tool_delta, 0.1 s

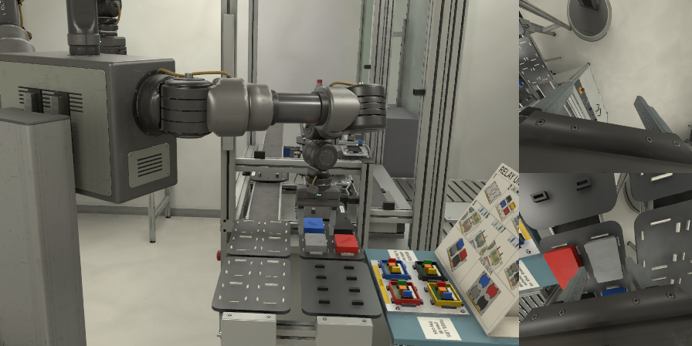R 163 531 1381, 0 100 0, -100 0 5, 70. L -433 161 1590, 0 100 0, -84 0 54, 110. Base. Camera 598, 1 26 97, 100 -2 0

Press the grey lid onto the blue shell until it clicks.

R500500508 L500500500 B500500500
